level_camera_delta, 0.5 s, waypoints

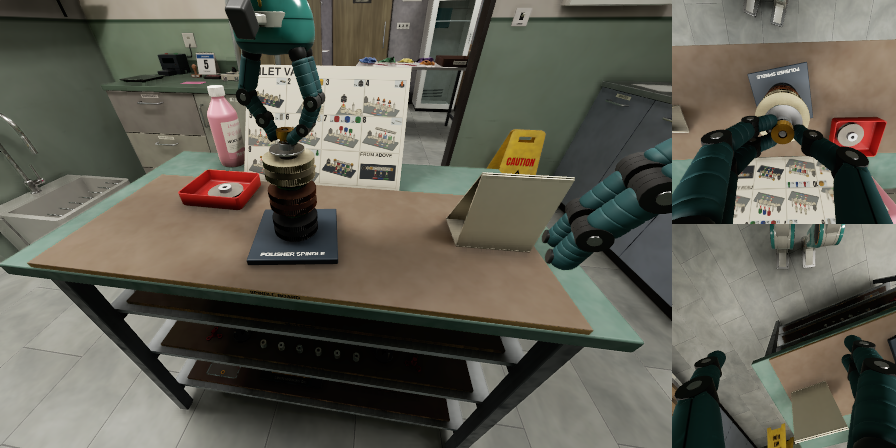R 218 109 94, 0 100 0, -88 0 47, 126, tips 0 -75 146, 12 74 147, -12 74 147. L -69 107 352, -1 100 1, -98 -1 22, 14, tips 0 16 145, 12 -15 145, -12 -14 146. Base. Camera 305, 0 60 80, 100 0 0

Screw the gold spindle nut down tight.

R500500499 L502500499499634501486t500481491i500513495m500511495 B499499500
